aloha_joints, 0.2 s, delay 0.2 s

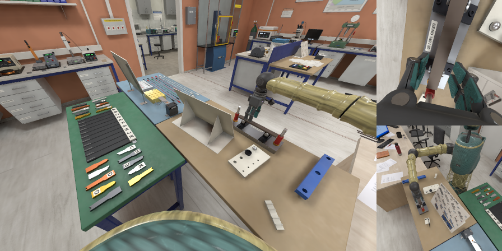R joints 100 32 80 80 99 88 -11, 878 -148 127, 0 0 -100, -84 54 0, 54. Torso joints 605. Base. Camera 130 27 612, 72 24 -65, 32 -95 0
[1.743, 0.567, 1.405, 1.394, 1.725, 1.529, -0.191, 0.48, 0.605, 0.000, 0.000, 0.000]

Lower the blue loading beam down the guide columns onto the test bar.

[1.764, 0.643, 1.408, 1.482, 1.725, 1.539, -0.320, 0.59, 0.605, 0.000, 0.000, 0.001]
